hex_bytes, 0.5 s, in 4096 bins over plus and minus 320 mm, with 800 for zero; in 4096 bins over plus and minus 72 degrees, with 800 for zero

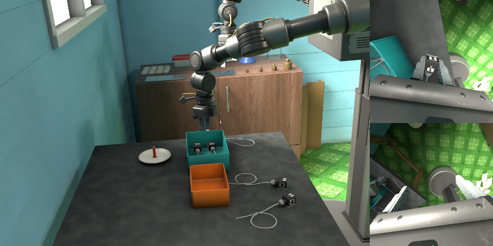R 160 432 1716, 0 100 0, 48 0 88, 110. L 33 643 1449, -1 100 0, 50 0 87, 27. Base. Camera 685, -3 38 92, 100 8 0

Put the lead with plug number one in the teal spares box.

8008008008008008000007FE7FE472800800800FFF800800800
